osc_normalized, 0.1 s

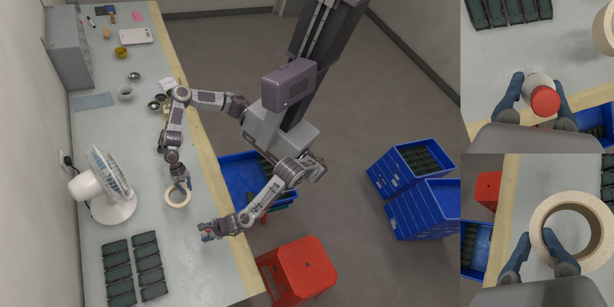R 436 -117 166, 8 64 -77, 99 -13 0, 15. L 504 88 185, 31 -39 -87, -78 -62 0, 41. Base. Camera 783 295 1296, -46 -31 -83, -70 70 13

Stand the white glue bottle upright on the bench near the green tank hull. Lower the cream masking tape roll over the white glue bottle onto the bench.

[0.000, 0.000, 0.000, 0.000, 0.000, 0.000, 0.99, 0.000, 0.000, 0.000, 0.000, 0.000, 0.000, 0.10, 0.006, 0.036, 0.003]
